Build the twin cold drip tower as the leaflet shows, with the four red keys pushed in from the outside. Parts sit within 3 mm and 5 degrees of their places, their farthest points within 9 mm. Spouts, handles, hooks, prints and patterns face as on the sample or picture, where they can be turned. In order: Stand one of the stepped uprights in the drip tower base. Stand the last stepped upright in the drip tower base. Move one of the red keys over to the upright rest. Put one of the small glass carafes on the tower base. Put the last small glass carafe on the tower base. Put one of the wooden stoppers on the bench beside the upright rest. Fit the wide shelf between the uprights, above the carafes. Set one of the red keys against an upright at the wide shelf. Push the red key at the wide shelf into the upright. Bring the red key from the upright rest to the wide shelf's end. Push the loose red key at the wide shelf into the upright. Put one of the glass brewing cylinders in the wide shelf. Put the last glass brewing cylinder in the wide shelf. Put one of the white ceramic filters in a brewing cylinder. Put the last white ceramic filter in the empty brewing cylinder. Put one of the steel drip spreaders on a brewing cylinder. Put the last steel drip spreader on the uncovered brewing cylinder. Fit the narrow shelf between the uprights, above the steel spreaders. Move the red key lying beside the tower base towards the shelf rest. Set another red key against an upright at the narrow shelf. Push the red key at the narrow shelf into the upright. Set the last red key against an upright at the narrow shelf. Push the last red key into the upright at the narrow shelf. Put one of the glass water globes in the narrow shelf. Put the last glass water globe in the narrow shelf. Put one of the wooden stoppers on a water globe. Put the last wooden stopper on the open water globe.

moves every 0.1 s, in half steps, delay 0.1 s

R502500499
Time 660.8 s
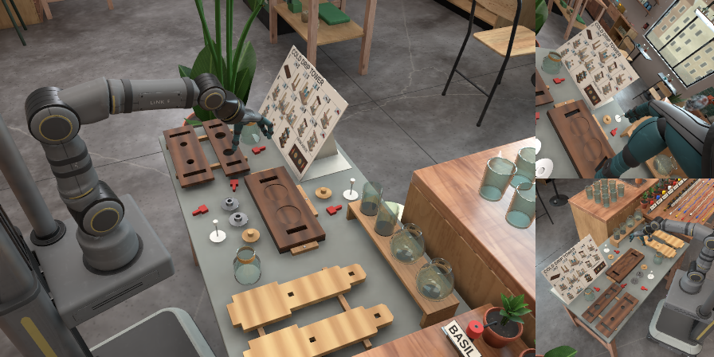C543 R486680477500600500583500556080t513490603i518589604m503590605e396623425

B502503494
B506512480
B512524461
B517533446
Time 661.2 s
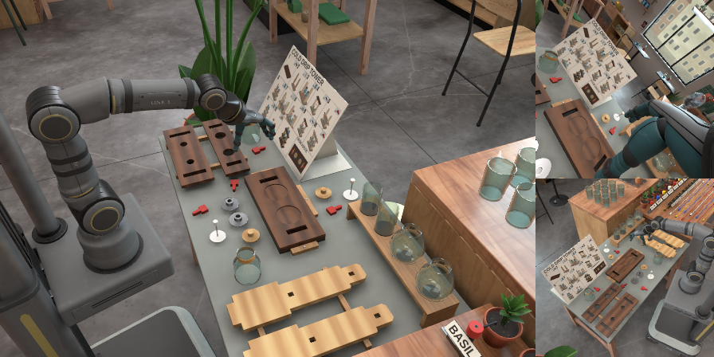C543 R487680475500600500584500554080t513490603i518589604m503590605e396623426

B519537438
B519537439
B516532447
B511522463
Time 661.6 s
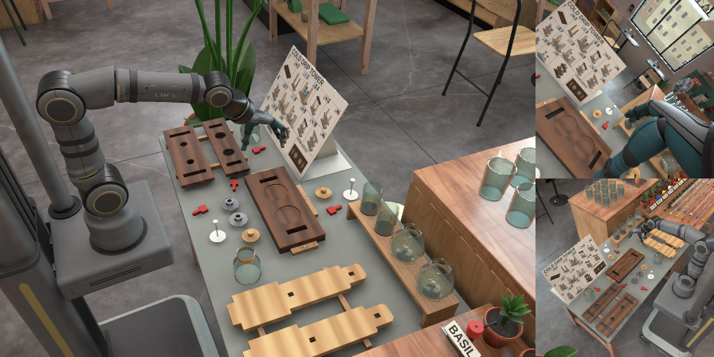C543 R493680475500600500592500539080t513490603i518589604m503590605e396623440

B505510482
hold
hold
hold
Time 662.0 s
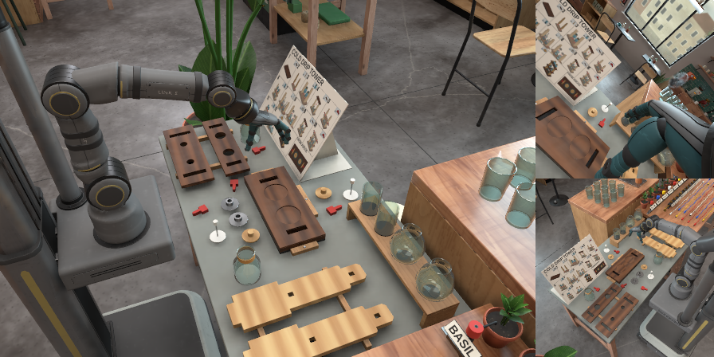C543 R495680474500600500594500534080t513490603i518589604m503590605e396623446

hold
hold
hold
R502490496500504500500
R507480489498508501500
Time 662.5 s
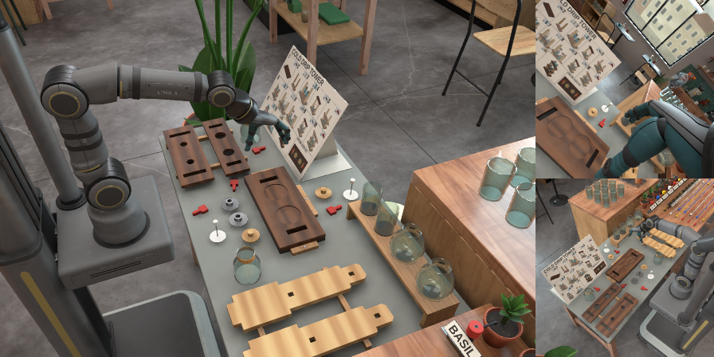C543 R495680474500600500594500534080t513490603i518589604m503590605e396623445

R518472471496516500500
R529472450491522501500
R537486429487532498500
R541504413485538498500
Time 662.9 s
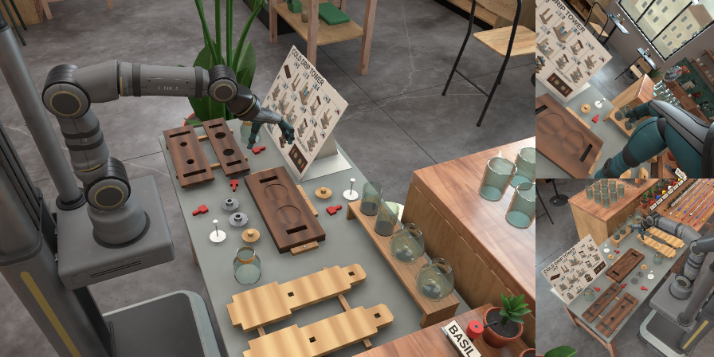C543 R498676468500600497597501525080t513490603i518589604m503590605e397623446

R541520408482542497500
R539528409481542495500
R536534416480542493500
R532538418481542492500
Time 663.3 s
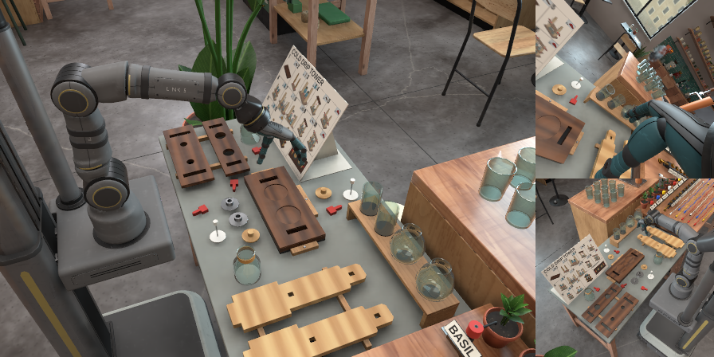C543 R506680451500599485600500498080t513490603i518589604m503590605e402624448

R531540419481542492500
R529542420481542492500
R529544420484544493500
R528546418486544492500
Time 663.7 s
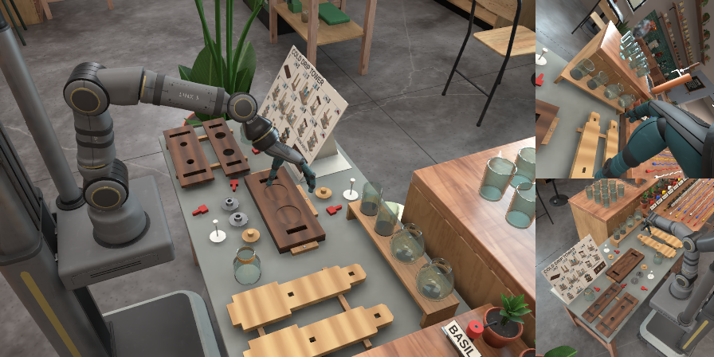C543 R510687437499597475596495473080t513490603i518589604m503590605e409624449

R527550416489546493500
R525552413490546494500
R525556408493546497500
R524560404496546498500
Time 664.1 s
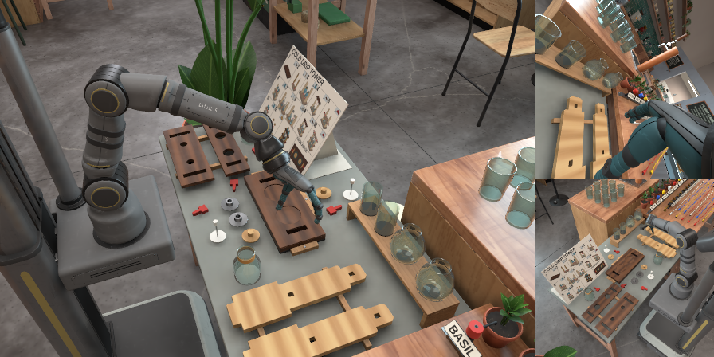C543 R515696422494595471585490449080t513490603i518589604m503590605e420627451

R524566400500546500500
R523570398503546501500
R521574394507546503500
R520578393509544507500
